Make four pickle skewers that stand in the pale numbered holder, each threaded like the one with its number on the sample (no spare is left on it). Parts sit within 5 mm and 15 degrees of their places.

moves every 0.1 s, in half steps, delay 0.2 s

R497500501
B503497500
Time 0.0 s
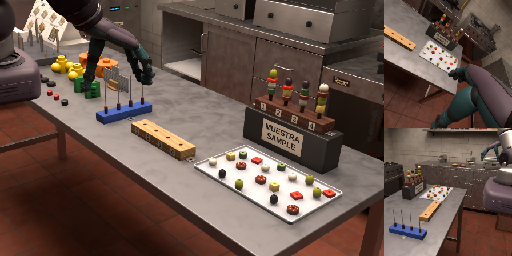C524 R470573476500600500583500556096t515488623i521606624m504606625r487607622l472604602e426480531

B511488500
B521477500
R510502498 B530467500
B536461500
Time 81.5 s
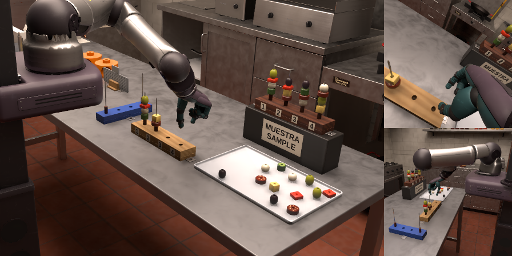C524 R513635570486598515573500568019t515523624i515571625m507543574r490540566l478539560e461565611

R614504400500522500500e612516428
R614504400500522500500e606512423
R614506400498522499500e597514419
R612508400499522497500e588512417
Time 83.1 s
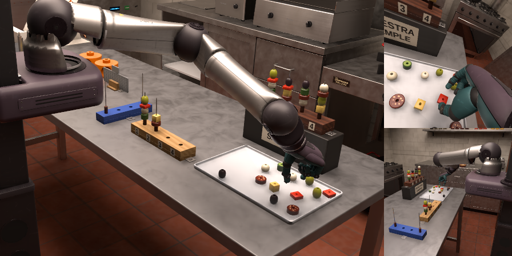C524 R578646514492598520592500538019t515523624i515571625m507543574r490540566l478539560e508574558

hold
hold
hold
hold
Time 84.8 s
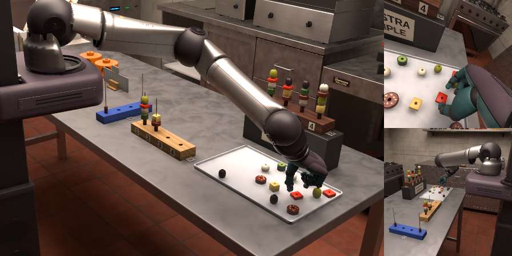C524 R579652514492598520593500537019t515523624i515571625m507543574r490540566l478539560e508576557

R497520501
R498514499t500504500i500495500
R498506499t500503500i501494500
Rt500503500i501494500
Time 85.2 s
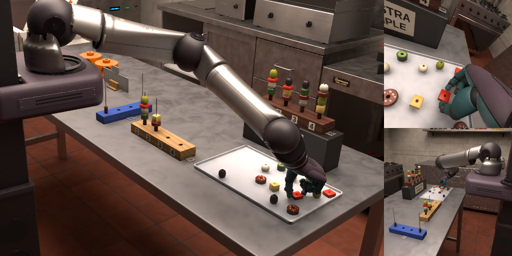C524 R579656514492598520593500537014t515526624i515566625m507543574r490540566l478539560e508579556

Rt500503501
Rt500502500i500496499
Rt501507498i501492497m500500497r500500497l501501498
Rt501507498i501491497
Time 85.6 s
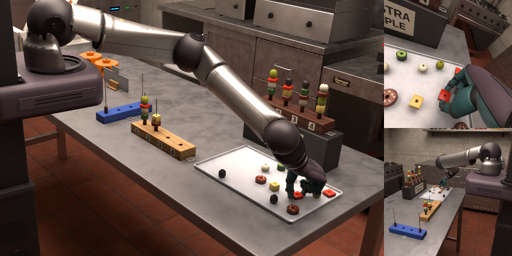C524 R579656514492598520593500537011t515528625i515564626m507543574r490540566l478539560e508579556

R496492500t501509498i502490497m500500497r500500497l501500497
R496476500m500500497r500500497l500500498
R490454507t500508498i501492498m500500497r500500497l500500498
R483432514t500506499i500495499m500500497r500500497l500500498e495468535
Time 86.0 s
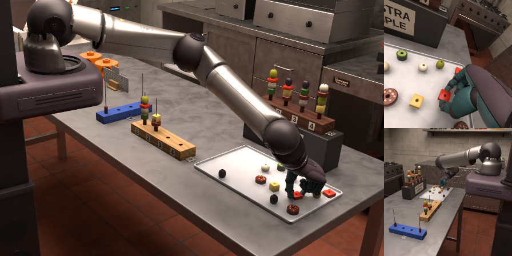C524 R579655514492598520593500537010t515528624i516563625m507544570r490540563l479539557e508578556

R459424532500498500500t500505499m500500497r500501498l500501498e482464562
R436422552500496500500t501505499e474460581
R415430571500492500500m499500500e459466600
R401440582500490500500e450468605
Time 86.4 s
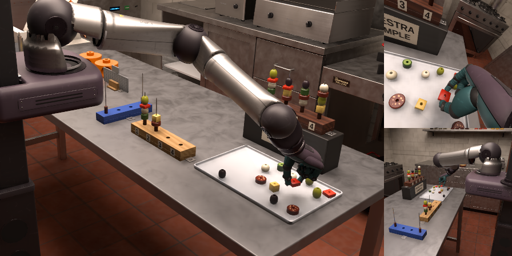C524 R574644518492598519593500538011t515527624i515563626m507544567r490541560l479541554e506573564

R392450587500486500500t500507498i501493498e441472605
R388456592500484500500t500508498i501492498m500500499r500501499l500500499e434476602
R387460593502480501500t500509498m500501498r500501498e430478595
R387464593501480503500t501510498i501491498m500500497l500501498e423482592
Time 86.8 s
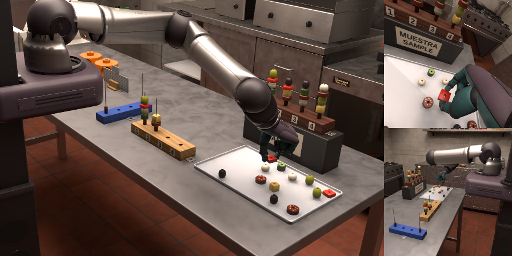C524 R558635531492598518590499544011t515528624i515563625m506544567r490541559l478541554e497568581

R387466593501480503500m500501497r499501498e419480586
R385468593501480503500e410480586
R384470594502478501500r500501498l500500499e403480583
R384472594502478501500e396478578
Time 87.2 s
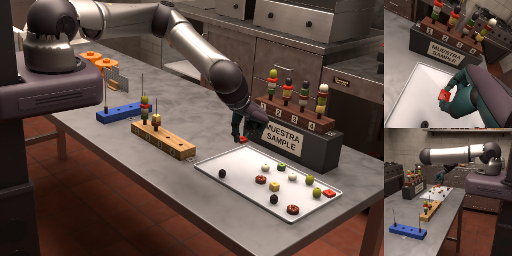C524 R541630547490598517585500553011t515528624i515563626m506545564r490543557l478542552e484565596

R387472593501478503500e390476573
R387472593499480502500e380472566
R387472593501480503500e371472562
R385474593502480501500e360472557
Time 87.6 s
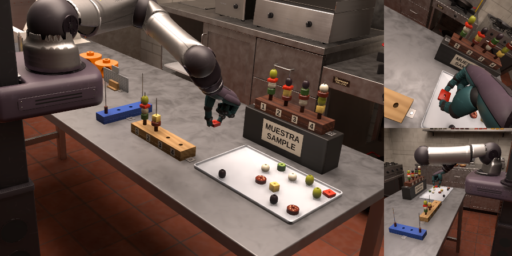C524 R523625562488598516578500562011t515528624i515563626m506545563r490543556l478542551e467561608

R385476593502482501500e349468545
R386478591500484500500e337466535
R389480588499486502500e328464525
R396482582499490502500e331464508
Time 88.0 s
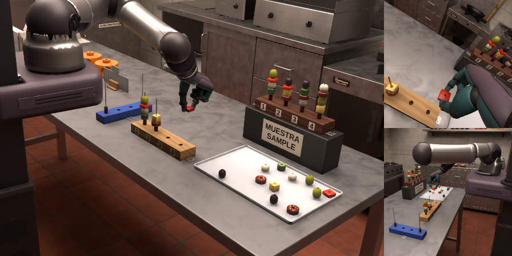C524 R505621577486598515572499570011t515528624i515563626m506545563r490543556l478542551e443556616

R408488570e346472495
R425492558502496501500t501508498i501492498
R443498542t501505499i501495499m500500501r500499501l501500501
R463500529m500499502r500499502l501499502
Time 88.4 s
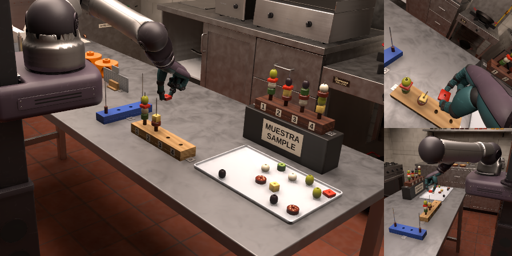C524 R489619590485598514568500573011t515528624i515563626m506545563r490543556l478542551e418551617

R478502514m500499503r500499503
Rt500505499m500499503l500499502
hold
hold
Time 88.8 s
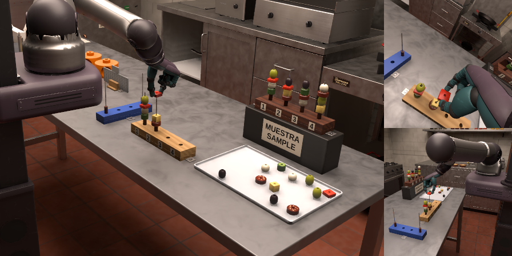C524 R485620594485598514568500573011t515528624i515564626m506544566r490542559l479540553e410549616

Rm500500501r500500501l501500501
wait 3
R502498496
R502500495
hold
hold
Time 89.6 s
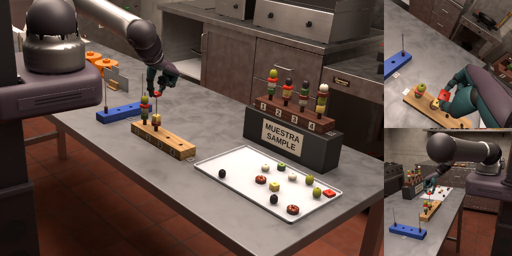C524 R485620594485598514568500573011t515528624i515563626m506544568r490542560l479540555e410549616

hold
R499498497
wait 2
R501500498
R501504498
R501510498
R502514496
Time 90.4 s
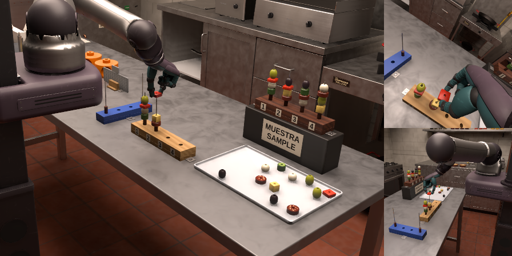C524 R485620594485598514568500573011t515528624i515563626m506544568r490542560l479540555e410549616

R502518496
R501524498
R499540497
R499554497
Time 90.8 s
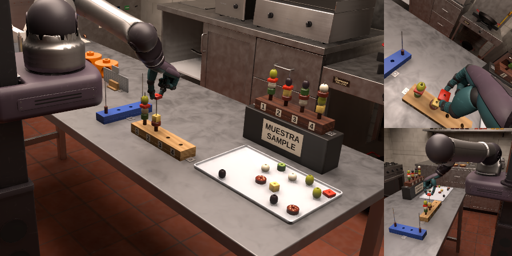C524 R485622594485598514568500573011t515528624i515563626m506544568r490542560l479540555e411551616

R500560496e506544505
R500556496
R500544496
R499530497
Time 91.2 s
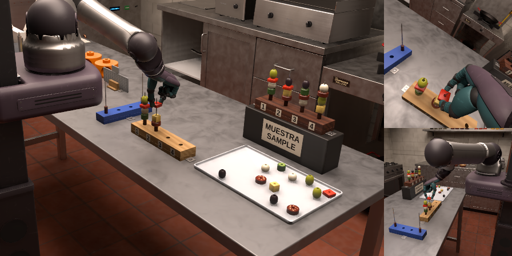C524 R485631594485598514568500573011t515528624i515563626m506544568r490542560l479540555e413557617

R499516497
hold
R499502497
hold
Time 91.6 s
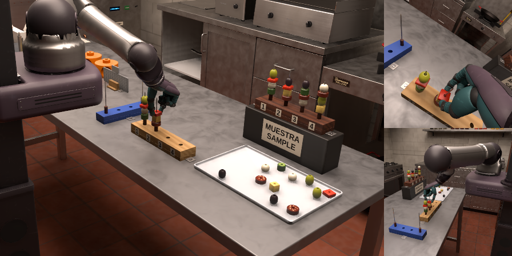C524 R485635594485598514568500573011t515528624i515564626m506544568r490542560l479540555e413559617

hold
Rt500503499i500497499
Rt500499500i500499500
Rt500498500i500502500
Rt500496500i500504500
Rt500492500i500510499m500500502r500499502l500500501
Rt500494500i500508499r500500502l500500502
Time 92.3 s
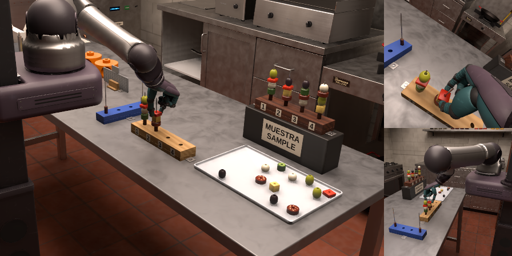C524 R485636594485598514568500573014t515525624i515566626m506544568r490542560l479540555e413559617

Rt500498500i500504500m500501503r500500502
Rt500501500m500500504r500500502l500500502
R499498497m500500504
R499496497t500501500m500500502r499500502l500500502
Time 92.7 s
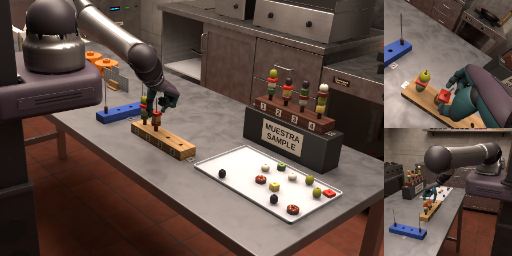C524 R485636594485598514568500573023t515521624i515573626m506544571r490542563l479540557e413559617

R503494493m500500501
R510490487m500500501r500500502
R525484474r500499501l500499501
R541476457r500499501
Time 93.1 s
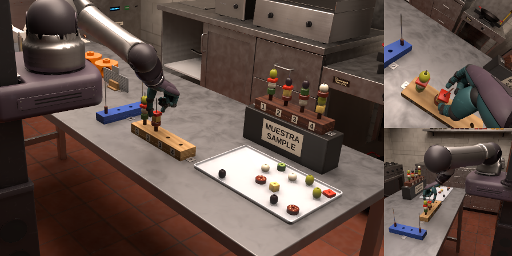C524 R486635593485598514568500573022t515521624i515573626m506544574r490541565l478540559e414559617

R560474435t500503499i500496499e602528507
R576478416500502500500t500507499i500492498m500500498r500500499l501500499e646512499
R585486400500506500500t500502500i500497500m499500500r500500501l501500500e674498485
R591494392500510500500t500504499i500496499m500500499r500500499l501500499e690470470
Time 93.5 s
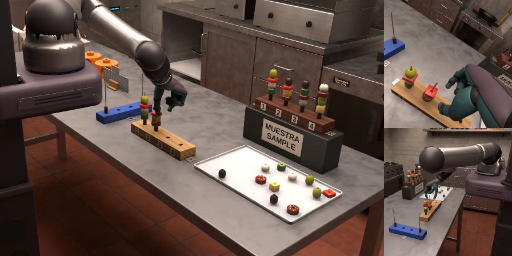C524 R494632585485598514568500573017t515524624i516569625m506544574r490541565l478539559e429562618

R595500389500514500500t500498501i500503501m500500501r500500501l500500501
R594502387500518500500t500503500i500497500r500500499l501500500
R594504387500522500500t500506499i500494499m500500497r500500497l500500498
R594506387500524500500t500499500i499501500m500500501r500500501l500500501e631520435
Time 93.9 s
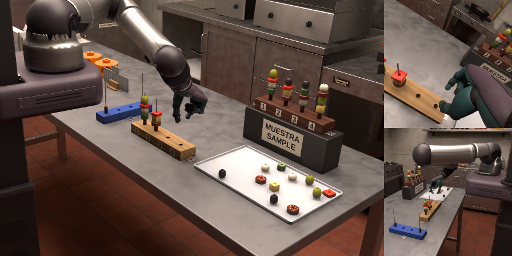C524 R509631568486598515573500568015t515526624i516568625m506543573r490541565l479539559e458559612

R594508387500524500500l500500501e621524428
R594510387500524500500r500500502e612522424
R594510387500524500500e602522421
R594512387499524497500e593520417
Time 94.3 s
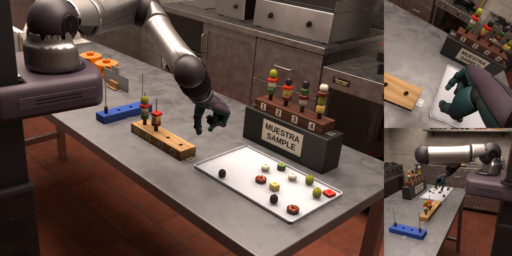C524 R524632551487598517581500558015t515526624i515568625m506543574r490540566l479539560e478562601

R593514389499524497500e585518416
R591516388499524497500e580512411
R590518390500524500500e573516408
R592520390500524500500e567514406
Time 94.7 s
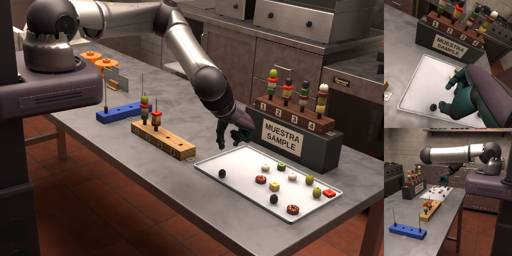C524 R539635533490598518588500547016t515525624i515569625m506543574r490540566l479539560e493565587

R590526394501520498500e560522402
R586532399499516497500e553522403
R574536411e543524410
R559540428e531528422
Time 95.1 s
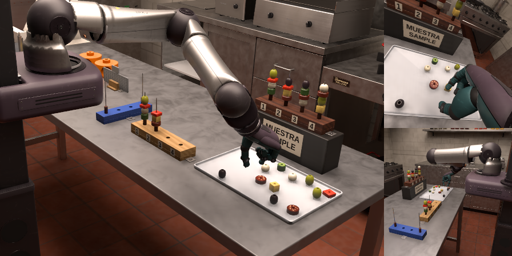C524 R554639516492598520593500537016t515525624i515569625m506543574r490540566l479539560e503568571

R541538448
R525532470
R511524485
R502514495500502500500
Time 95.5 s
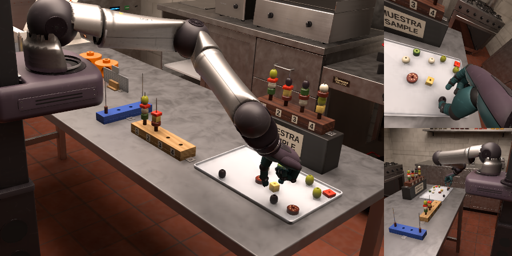C524 R562645506492598520594500535016t515525624i515569625m506543574r490540566l479539560e508572560

R499506497
hold
hold
hold
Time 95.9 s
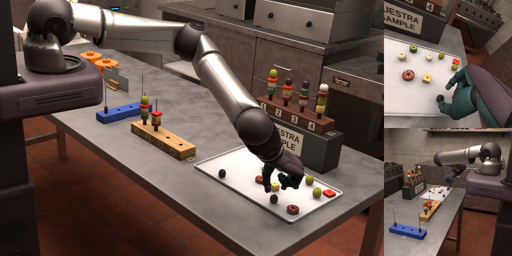C524 R563647505492598520594500534016t515525624i515569625m506543574r490540566l479539560e508572559

hold
hold
R497498503
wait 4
R498506499
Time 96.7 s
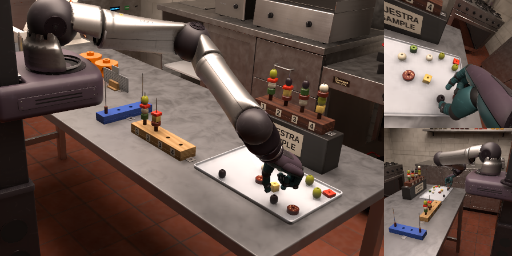C524 R563647506493598520594500534016t515525624i515569625m506543574r490540566l479539560e508572560

R500516500
R500528500
R499532502
R497532501
R497528501t500505500i500495500
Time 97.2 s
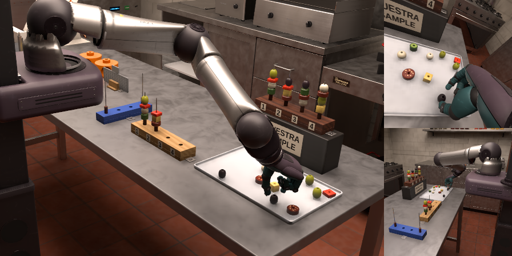C524 R563650506492598520594500534016t515525624i515569625m506543574r490540566l479539560e508574559

R498520499e496518498
R498512499i500495500
R498506499t500504500i501495500
Ri501495500
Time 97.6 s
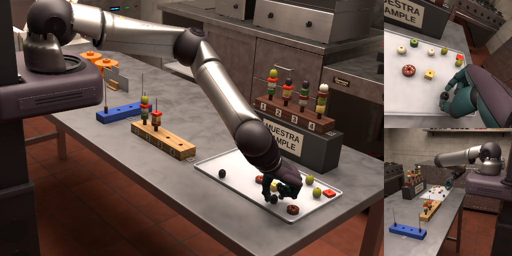C524 R563654506492598520594500534009t515529624i515564625m506543574r490540566l479539560e507576558

Rt500503500i501495500
Rt500502499i500497499
Rt501507498i501493497m500500497r500500498l500500498
R496498498t501508498i501492497r500500497l501500497
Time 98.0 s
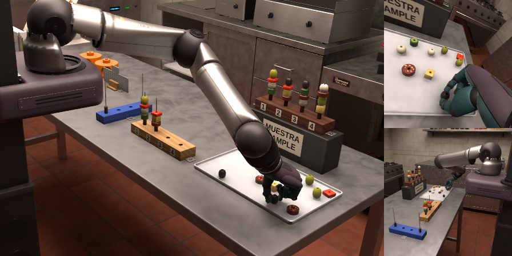C524 R563655506493598520594500534007t515531624i516561626m506543574r490540566l479539560e507577558

R496490498t501509498m500500497r500500497
R496476500m500500497r500500497l501501497
R493454506m500500497r500500497
R487436514m500500497r500500497l500500498
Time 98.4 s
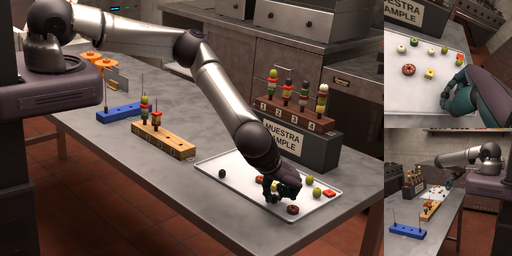C524 R563654506492598520594500534006t515532624i516561625m506544571r490540562l479539556e507576558

R469426534500498500500m500500497r500500497l500500498e487460551
R449424554e476462572
R430430576500494500500m500500497r500501497l500501498e463462591
R420438589500492500500e452462599
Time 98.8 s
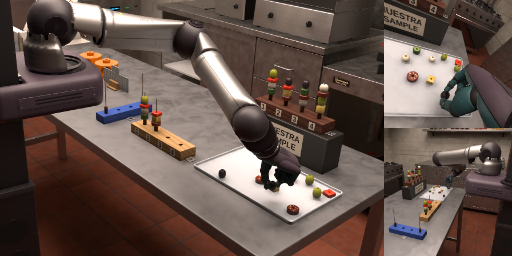C524 R559643510493598520594500535006t515532624i516561625m507544567r490540559l479540554e506570565

R411448598500488500500m500500497l500501498e443466601
R408456601500486500500e435472600
R404460604502484501500m500501498r500501499l500501499e426476598
R404464604502484501500e423474592
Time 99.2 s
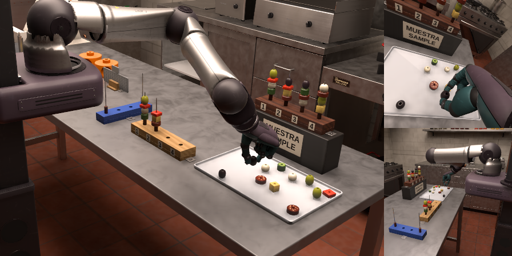C524 R546634525492598519592500539006t515532624i516561625m507544564r490541557l478541551e498565581

R404468604502484501500e414474592
R404470604501484503500r499501499e406472589
R404470604501484503500e397470585
R402470603501484503500e386472582
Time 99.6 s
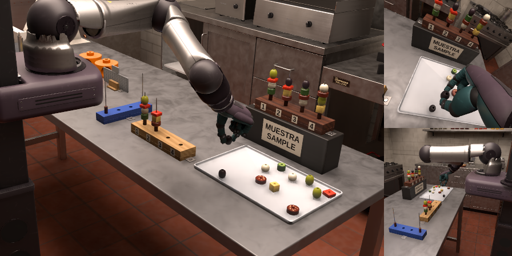C524 R531629542491598518588499547006t515532624i516561625m507545563r490542556l478542551e484560596

R402470603502482501500e380468575
R404472604500482500500e368466567
R404474604500484500500e356462560
R404476604500484500500e344460552
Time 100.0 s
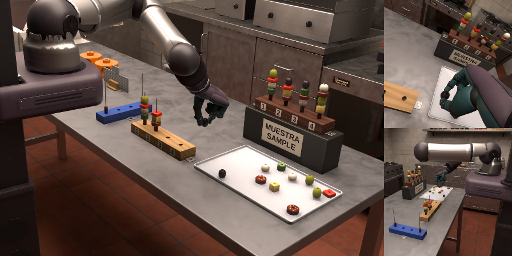C524 R516624559489598517584500555006t515532624i516561625m507545563r490543556l478542551e466555609

R404476604502486501500e333458542
R405476602502486501500e326462528
R408478596e321460512
R413482590499492502500e323460498
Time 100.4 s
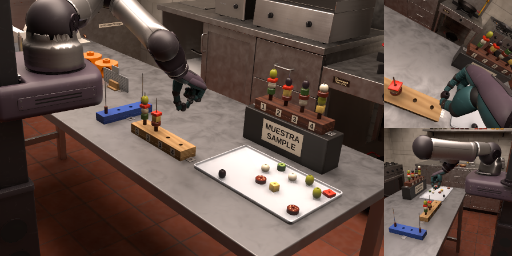C524 R501620576488598516579500562006t515532624i516561625m507545563r490543556l478542551e440549617

R425488578e341466487
R438494564
R455500545502498501500
R469502530
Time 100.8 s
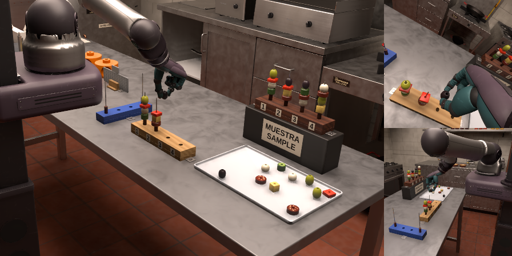C524 R489618590487598515577500564006t515532624i516561625m507545563r490543556l478542551e414544616

R484502517
R492500507
hold
hold
